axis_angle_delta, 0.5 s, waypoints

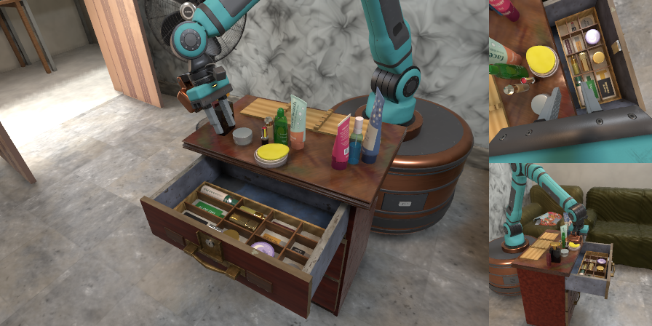R 814 -69 738, -8 37 -93, 98 20 0, 38. Camera 1217 555 1152, -47 -65 -59, -77 63 -8

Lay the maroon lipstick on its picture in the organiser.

position: -6.1 -16.5 5.0; rotation: 0.95 0.14 -0.27 22.5; gripper: 4.1
